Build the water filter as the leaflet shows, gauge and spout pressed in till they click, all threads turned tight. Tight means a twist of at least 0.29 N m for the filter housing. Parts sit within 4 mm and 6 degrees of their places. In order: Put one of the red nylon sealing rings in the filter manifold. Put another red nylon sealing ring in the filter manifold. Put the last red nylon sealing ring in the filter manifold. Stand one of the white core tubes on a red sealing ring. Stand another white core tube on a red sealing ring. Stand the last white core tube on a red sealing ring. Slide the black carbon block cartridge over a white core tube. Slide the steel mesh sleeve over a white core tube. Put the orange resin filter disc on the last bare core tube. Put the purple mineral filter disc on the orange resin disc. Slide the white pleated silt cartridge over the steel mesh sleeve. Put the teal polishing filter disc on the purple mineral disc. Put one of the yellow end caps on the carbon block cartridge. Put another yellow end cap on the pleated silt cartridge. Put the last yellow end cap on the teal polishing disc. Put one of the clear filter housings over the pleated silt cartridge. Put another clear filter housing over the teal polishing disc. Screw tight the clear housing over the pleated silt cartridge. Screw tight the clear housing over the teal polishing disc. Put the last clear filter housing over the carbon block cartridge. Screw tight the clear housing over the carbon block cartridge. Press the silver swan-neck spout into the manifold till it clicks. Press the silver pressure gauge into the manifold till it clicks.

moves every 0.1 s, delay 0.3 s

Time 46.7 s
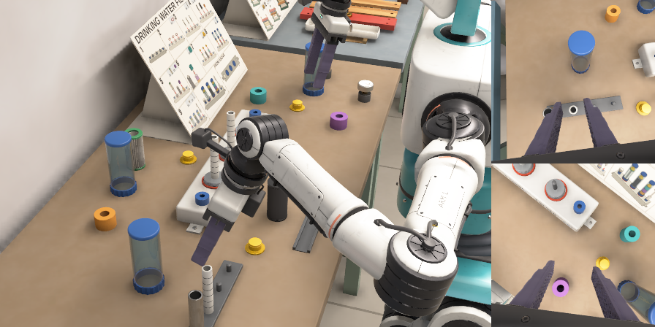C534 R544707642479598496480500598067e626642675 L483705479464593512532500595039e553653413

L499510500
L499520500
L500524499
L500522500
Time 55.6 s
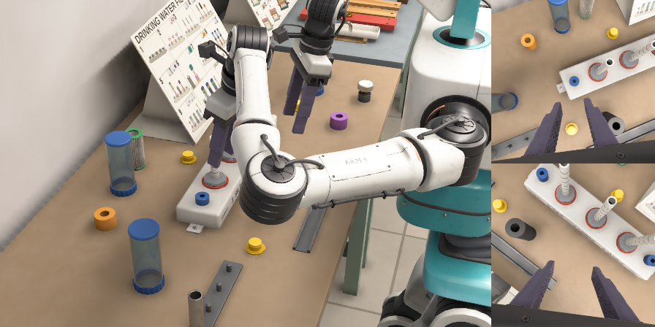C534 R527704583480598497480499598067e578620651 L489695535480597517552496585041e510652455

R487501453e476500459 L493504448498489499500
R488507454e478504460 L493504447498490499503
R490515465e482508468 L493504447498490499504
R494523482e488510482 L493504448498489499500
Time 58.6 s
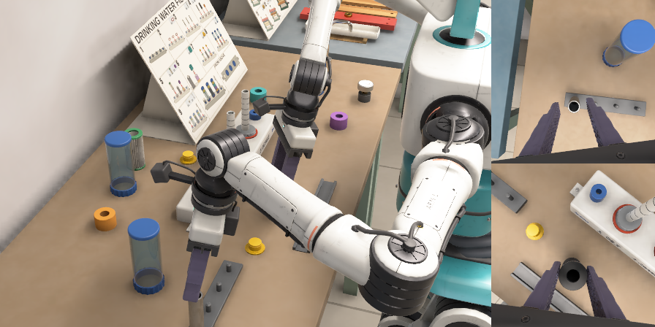C534 R518725549479598496480500598043e552628617 L479710465479598501506500600048e548655415

R499485501
R498470503500501500500
R495463510500504500500
R489462519500507500500
R484465527500509499500
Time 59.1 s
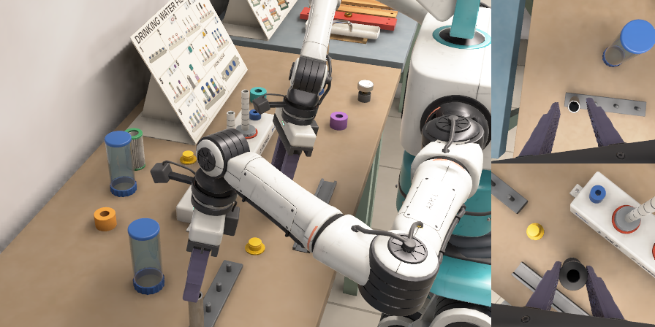C534 R517722549479598496480500598043e553626618 L479710465480598501506500600048e548655415

R481467532500511499500
R480468535500513500500
R480468535500513500500
R479468535500512500500e512489510
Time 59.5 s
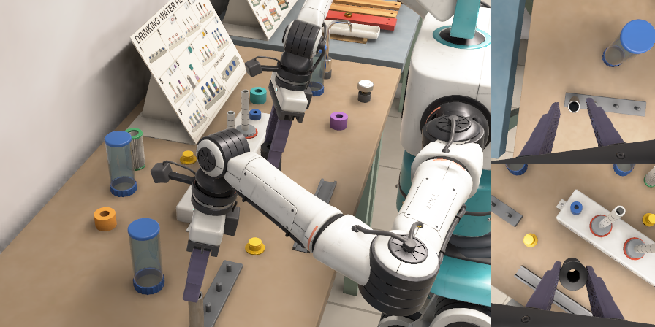C534 R513706557479598498489500599043e558620624 L479710465479598501506500600048e548655415

R479468535501512500500
R479468535501513501500
R480471534500513501500
R482481532500511500500
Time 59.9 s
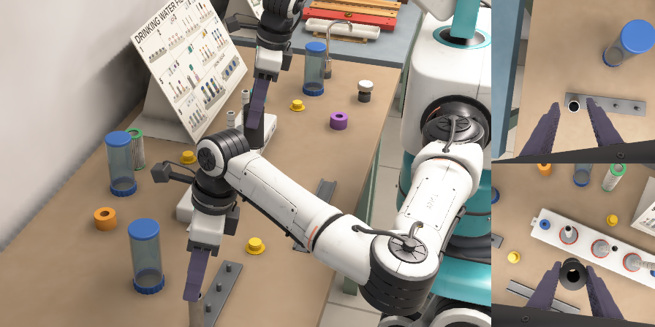C534 R504692572480598501508501600043e563616631 L479710465479598501506500600048e548655415

R485494527501510500500
R490510516
R496518506
R499513501
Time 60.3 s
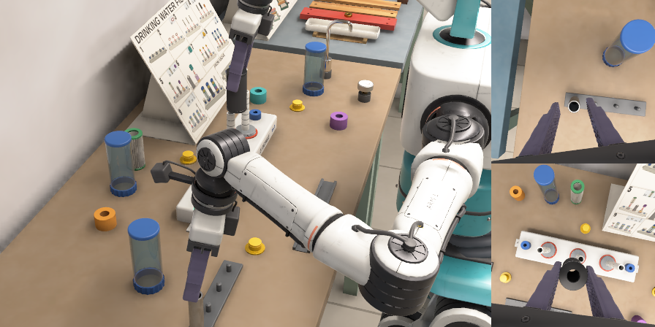C534 R496680587480598505527501596043e566614633 L479710465479598501506500600048e548655415

hold
hold
hold
R500501500
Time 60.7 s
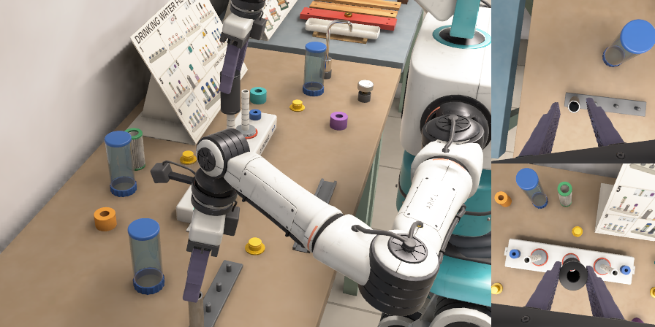C534 R493685592480598507531500595043e565616634 L479710465480598501506500600048e548655415

R500502500500501500500
R501503500
R501504499
R500505500
R499505500
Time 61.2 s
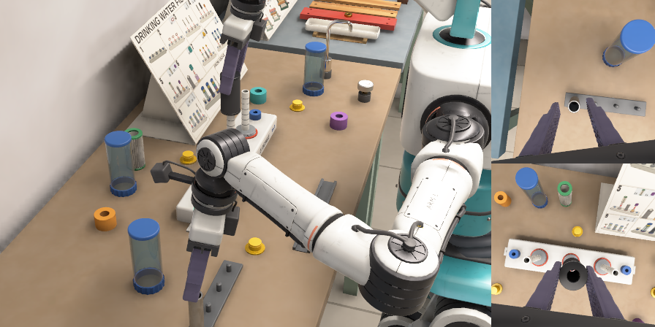C534 R493685592480598507532500595043e565616634 L479710465479598501506500600048e548655415

hold
hold
hold
hold
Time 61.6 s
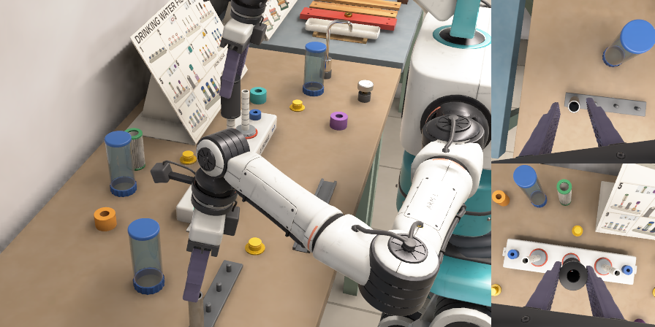C534 R493687592480598507532500595043e565617634 L479710465480598501506500600048e548655415

R500512500
R500526500
R500534500
R500536500
R501535500
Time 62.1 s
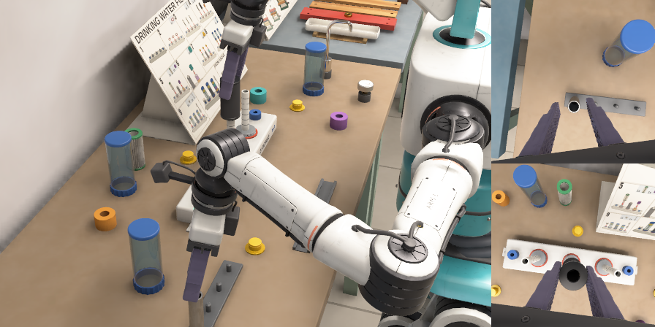C534 R493689592480598507532500595043e564618634 L479710465479598501506500600048e548655415

R500531500
R500522500
R500513500
R500505500
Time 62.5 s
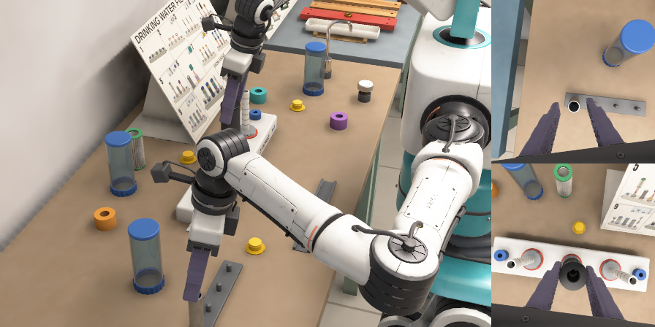C534 R493705592481598507532499595043e561624636 L479710465480598501506500600048e548655415

hold
hold
L500510500
L500520500
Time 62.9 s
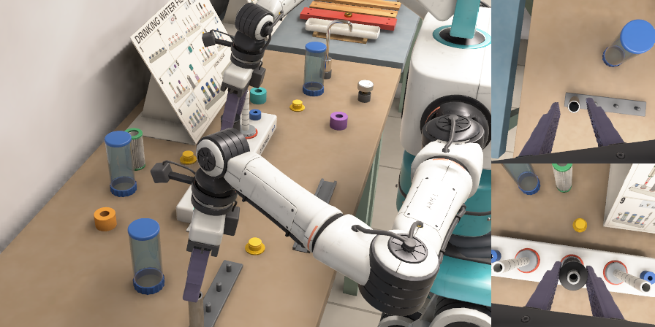C534 R493712592480598507532500595043e560627636 L479710465479598501506500600048e548655415

L500523500
L500521500
L500515500
L501509500
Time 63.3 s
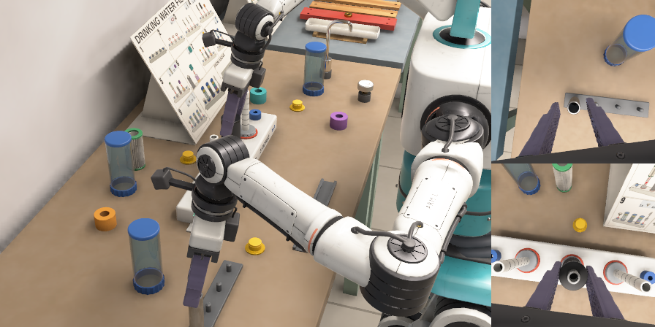C534 R493712592480598507532500595043e560627636 L479714465480598501506500600048e549656414

L500504500
hold
hold
R500501500500500500513 L500500500500500500460
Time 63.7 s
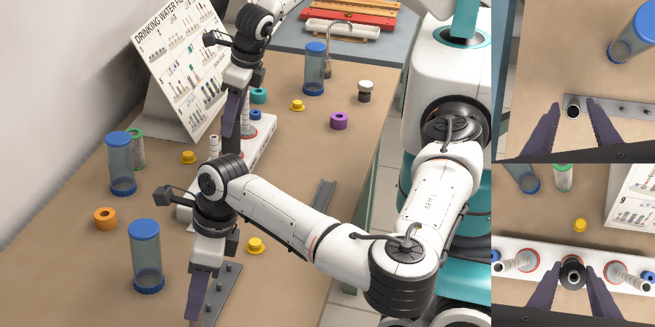C534 R493712592480598507532500595043e560627636 L479721465480598501506500600048e549656414

L500500500500500500460
L500500500500500500460
L500500500500500500463
R500500500
hold
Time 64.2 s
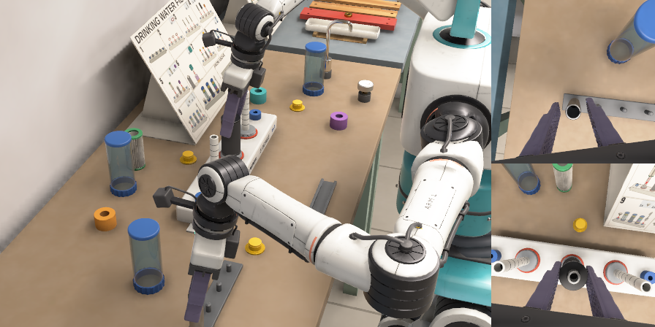C534 R493712592480598507532500595043e560627636 L479721465479598501506500600037e549656414

R500497500 L500497500
R500483500e505490499 L500484500
R501467501e509483500 L500470501
R508459506e514481506 L501460509
R517463513499500499503e520483514 L501458519500501500500
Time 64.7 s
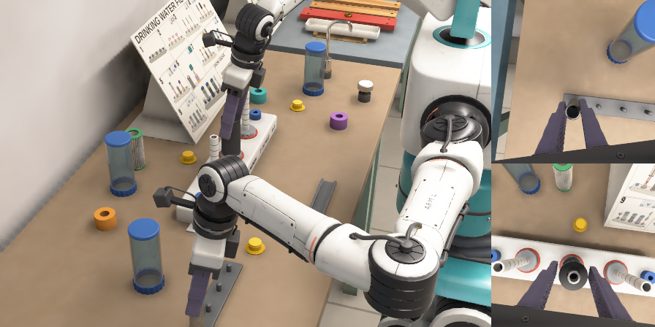C534 R493711592480598507532500595056e560627636 L479721465479598501506500600023e549656414

R529482522499500497500 L501467533500504500500
R539501529499500496504 L501478544500508500500
R543511532499500495500 L502484549500509500500e467496523
R544513533499500495505 L502484550500508500500e467494526
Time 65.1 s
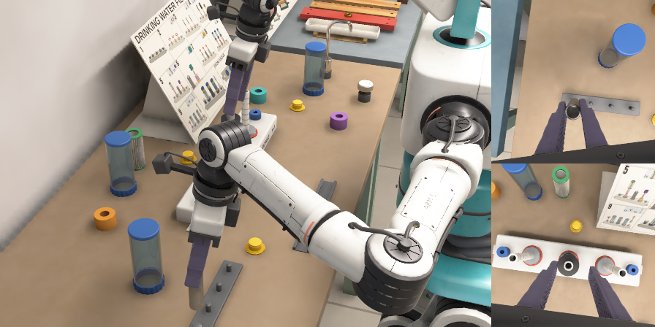C534 R497696594480598506532500595056e566619639 L480705469479598501507500600023e545655416

R544513532499500496500 L502485550500507500500e467494529
R544513532499500496500 L502485550500507500500e468495532
R544513532499500495500 L502485550500508500500e471492533
R544513532499500495503 L502485549500508500500
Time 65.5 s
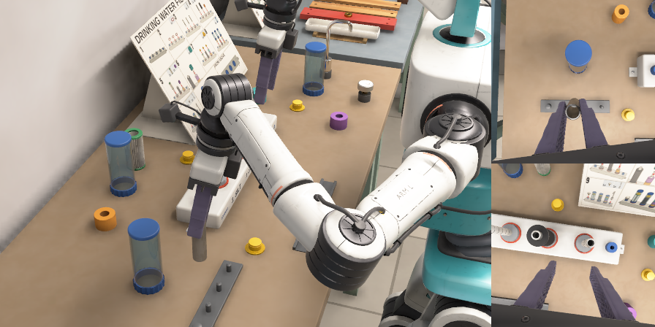C534 R515698607486599505532500595061e580619653 L480696490479598504519500598023e531654426

R544512532499500495500 L502485550501507500500
R544513532499500495500 L502485550501507500500e480483538
R543515532499500495500 L502484550501507500500e484479538
R542518530499500495500 L502484549500507500500e486482540
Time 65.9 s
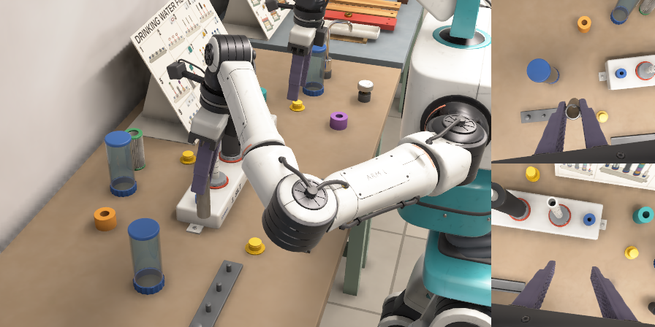C534 R534704621491600503532500595064e598626666 L481690512480598505530501595023e518651441

R535528525499500496500 L502485550500508500500e490479540
R527537520500500497503e528531506 L502485550501508501500e493479540
R516538512e516525503 L502485549501507501500e495483541
R507532505e505516502 L502487549501507501500
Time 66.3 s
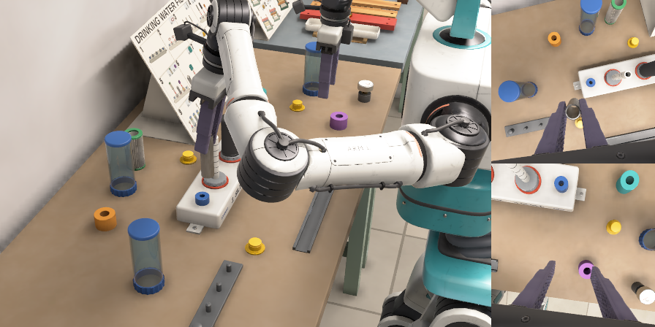C534 R553711635498600500532500595064e619637674 L483683534482598508540500592023e510643460

R501518501 L501496545501507500500
R500506500 L501507539501506500500
L501517523
L500520509501501501500
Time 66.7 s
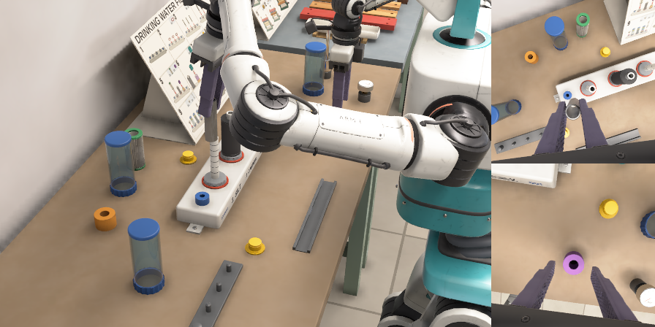C534 R561726641500600500531500595067e627648675 L484677556482598510550500587023e507635479

L500514501
hold
hold
hold
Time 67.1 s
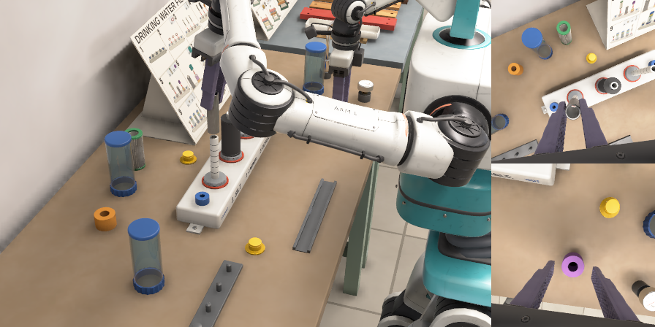C534 R561728641500600500532500595067e627648675 L484682567483598511555500584023e507637488

L501501500
L501501501
L501502501
L500503500
L500503500
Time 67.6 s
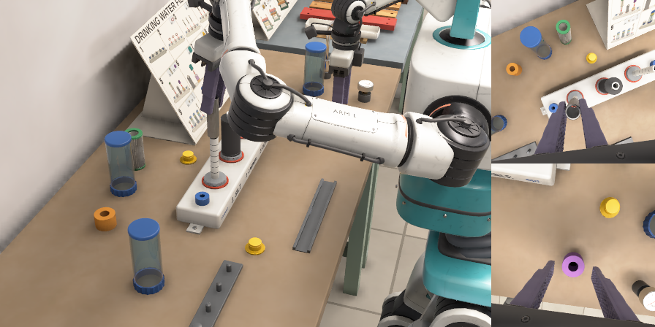C534 R561728641500600500532500595067e627648675 L484684567483598512555500584023e507638487

L500503500
L500503500
L500504500
L500503500
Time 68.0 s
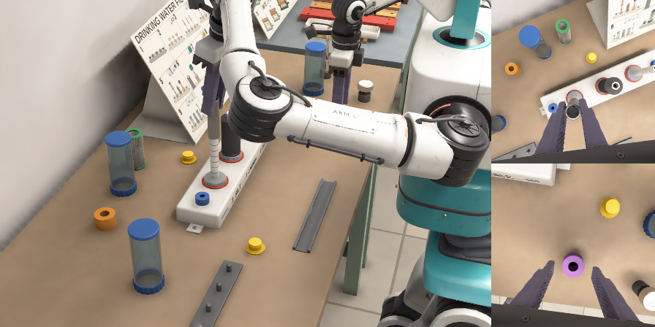C534 R561728641500600500532500595067e627648675 L484685567483598512555500584023e506638487

hold
hold
L500512500
L500526500
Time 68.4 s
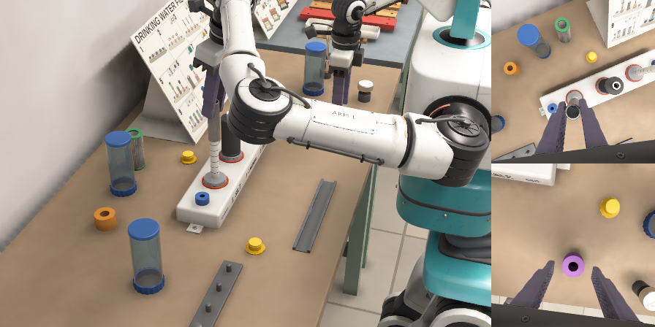C534 R561728641500600500532500595067e627648675 L484686567483598512555500584023e506639487

L500534499
L500535500
L500535500
L500531500
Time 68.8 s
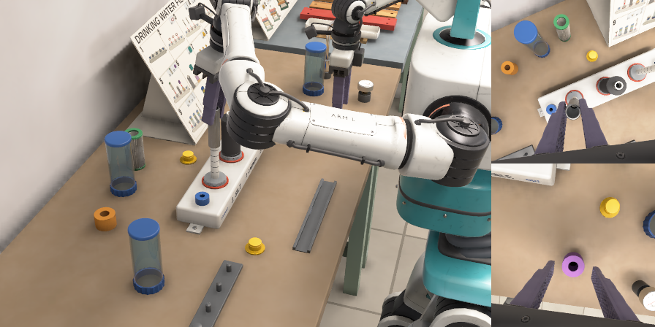C534 R561728641500600500532500595067e627648675 L484692567482598512555500584023e506642486

L500522500
L500513500
L500506499
hold
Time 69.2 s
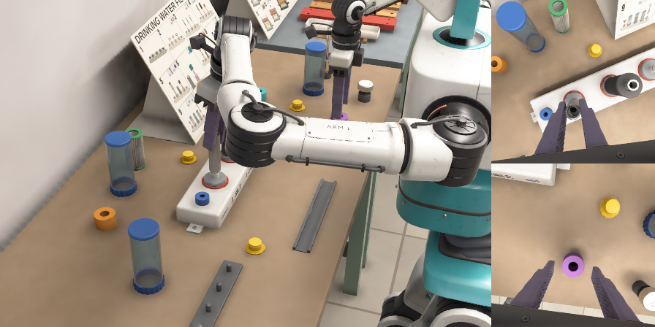C534 R561728641500600500532500595067e627648675 L484707567483598512555500584023e505649485

L500501500
hold
L500501500499500500514
hold
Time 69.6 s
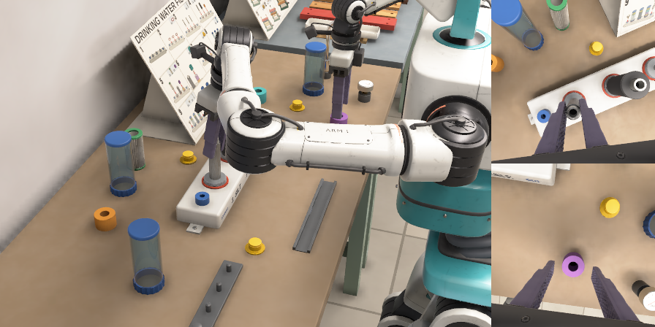C534 R561728641500600500532500595067e627648675 L484710567482598512555500584023e505651484

hold
hold
L500497500
L500485500
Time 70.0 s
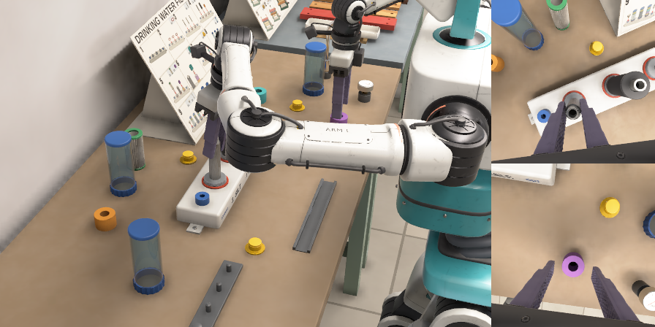C534 R561728641500600500532500595067e627648675 L484710567482598511555500584035e505651485

L498471500
L492462497
L483463492501499501507
L470479486501496502500
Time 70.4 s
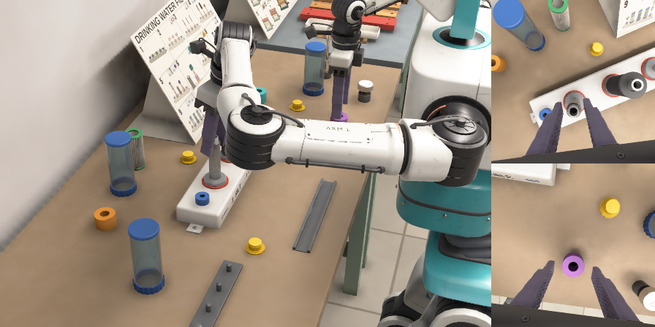C534 R561728641500600500532500595067e627648675 L484706567482598511555500584037e505650485

L458497481501494504513
L453507479502493504500
L453509479502493504506
L453509479502494504500
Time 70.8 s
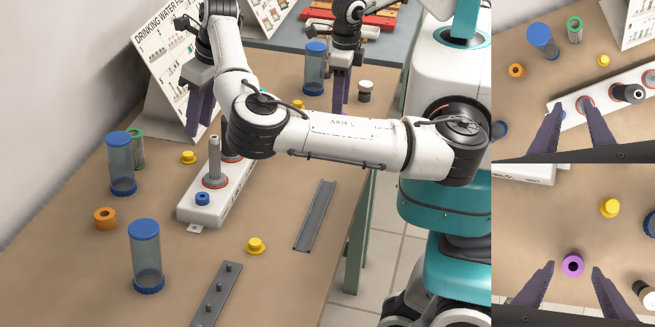C534 R561728641500600500532500595067e627648675 L474694562480597511552501586039e505644484

L454509480502494505506
L454512480502493505500
L455515480502492505505
L459522482502493505500
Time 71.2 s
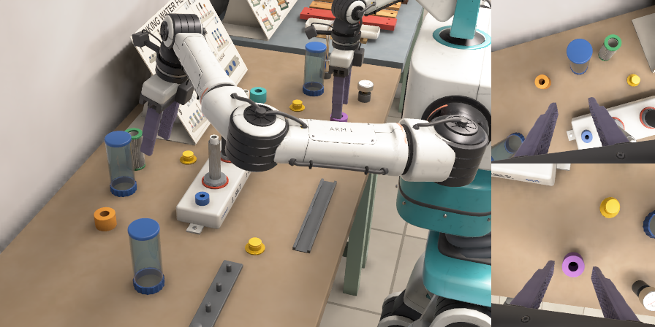C534 R561728641500600500532500595067e627648675 L453698553474596512543500590062e505646479

L465530485502495504500
L474539489501498503500
L482544493
L490540497
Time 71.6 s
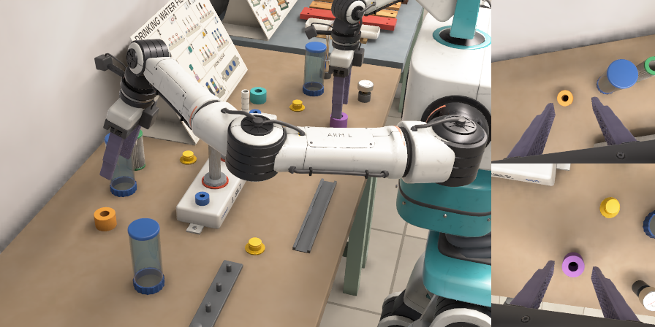C534 R561728641500600500532500595067e627648675 L435706545466593512533500594067e505651479

L497530499
L500516500
L500505500
hold
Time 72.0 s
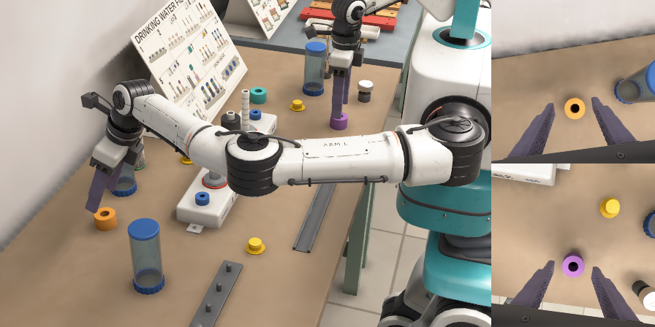C534 R561728641500600500532500595067e627648675 L428724542465593512532500595067e505659480

L500500500
L500502500
L500514500
L500526501
L500525501
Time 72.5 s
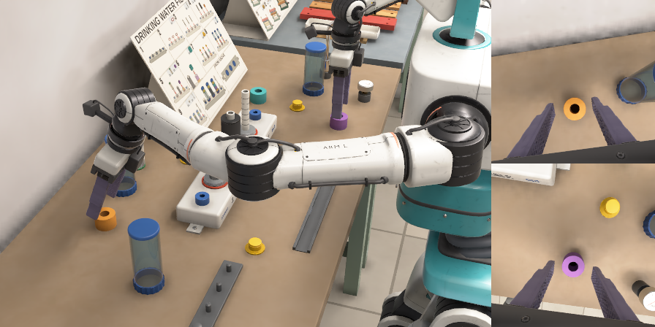C534 R561728641500600500532500595067e627648675 L428726542465593512532500595067e505661480

L500516501
L501508500
hold
hold
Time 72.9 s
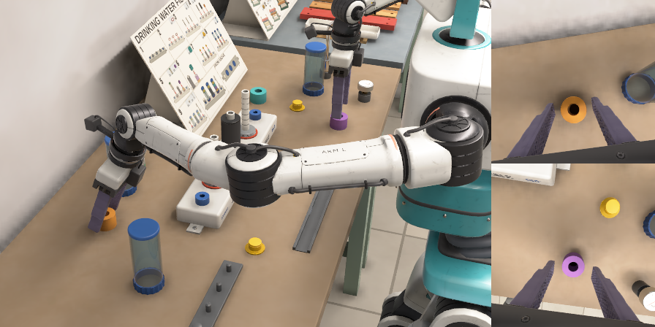C534 R561728641500600500532500595067e627648675 L428735542465593512532500595067e505665481

L500500500500500500460
L500500500500500500460
L500500500500500500460
L500500500500500500460
L500500500500500500490
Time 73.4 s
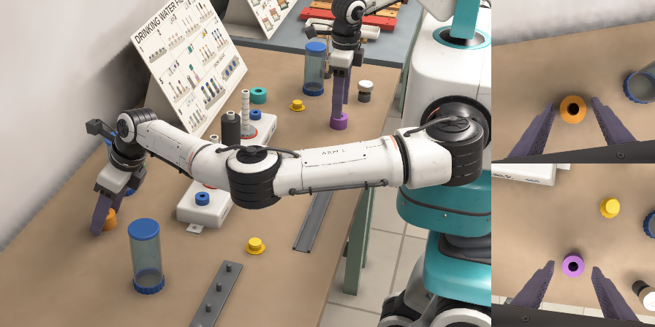C534 R561728641500600500532500595067e627648675 L428737542465593512532500595067e505666481

L500500500500500500490
L500497500500500500490
L501484501
L503470504
L511466512500503500500
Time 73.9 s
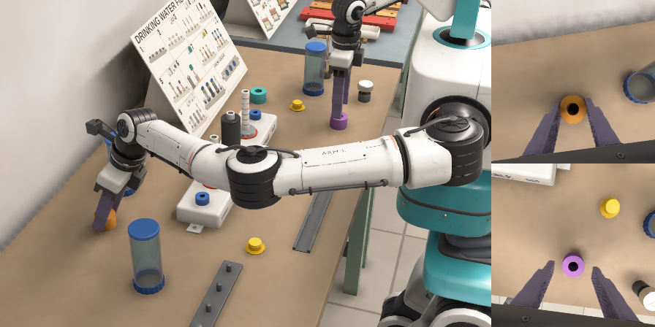C534 R561728641500600500532500595067e627648675 L428737542465593512532500595043e505666481

L520469521500506500500
L528475529500509499500
L533479534500511499500
L534482536500511500500e499488507
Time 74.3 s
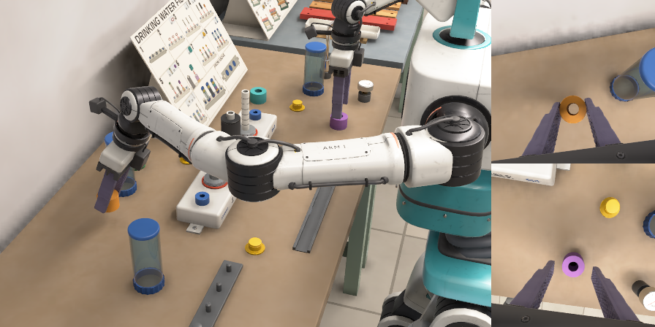C534 R561728641500600500532500595067e627648675 L431725546464593513535500594043e505661480

L534482536500510500500
L535482536500511499500
L535482537500511499500
L535482537500511499500
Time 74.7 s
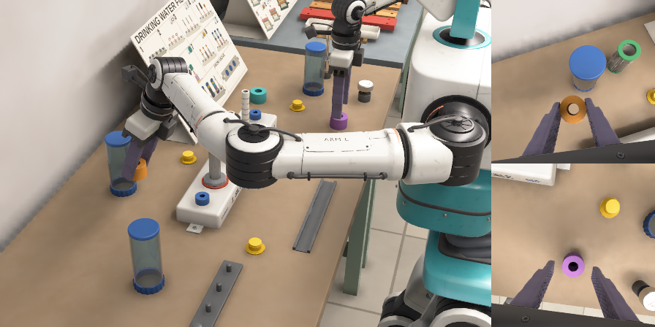C534 R561728641500600500532500595067e627648675 L445715560467592518549501587043e504656482

L534481536500511500500
L535482535500511500500
L534481536500511500500
L534481536500511500500
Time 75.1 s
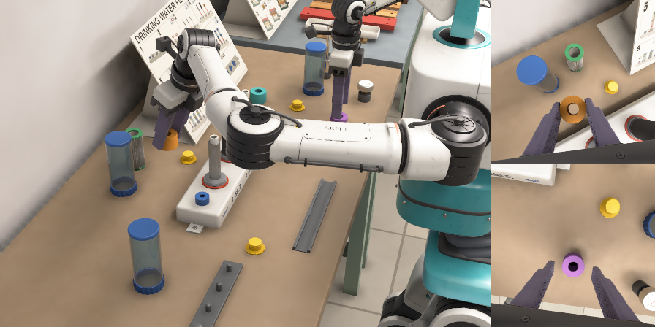C534 R561728641500600500532500595067e626648675 L461707576471593523563500578043e505652489

L535482536501510499500
L535482536501510499500
L534482535500511500500
L534482535500511501500
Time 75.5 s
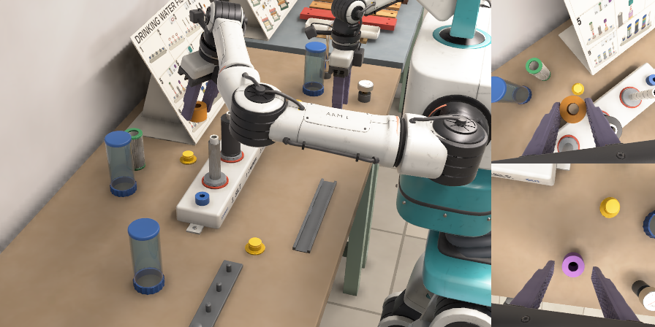C534 R561728641500600500532500595067e626648675 L477699592475593528575501566043e506648499

L534483535501511500500
L531493532501510500500
L525505526500508500500
L515517515
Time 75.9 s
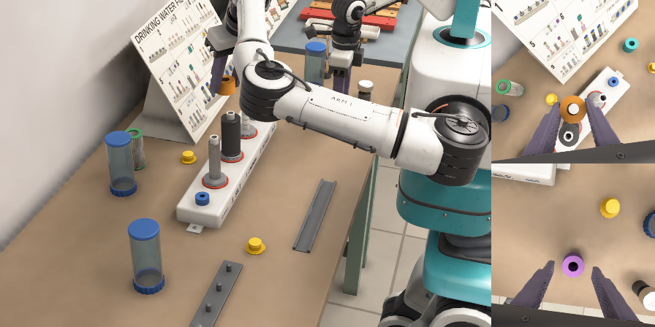C534 R561728641500600500532500595067e626648675 L492691608480593531585500553043e510644511

L505521506501501500500
L501514501
hold
hold
